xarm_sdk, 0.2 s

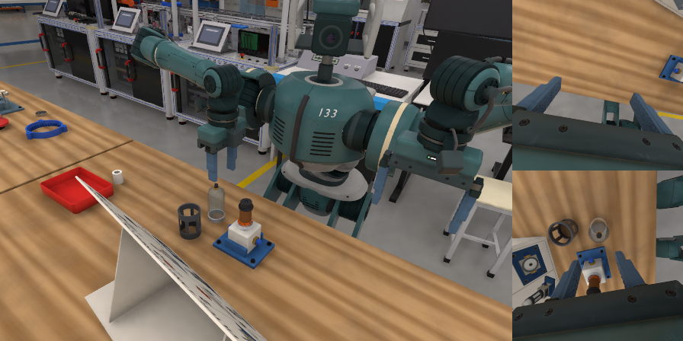R 348 -85 163, 0 0 -100, -100 1 0, 55. L 347 319 244, 0 0 -100, 0 -100 0, 110. Base. Camera 852 328 560, -72 -46 -52, -56 82 6
right.set_servo_cartesian([347.7, -85.1, 162.7, -179.9, 0.0, -90.7])
right.set_gripper_position(425)
left.set_servo_cartesian([346.8, 318.6, 243.9, -180.0, 0.0, 0.1])
left.set_gripper_position(850)
base.move(0.0, 0.0, 0.0)

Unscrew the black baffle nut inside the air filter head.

right.set_servo_cartesian([353.2, -69.3, 168.7, -179.9, 0.0, -117.7])
left.set_servo_cartesian([346.7, 318.4, 244.2, -180.0, 0.0, 0.1])
base.move(0.0, 0.1, 0.0)
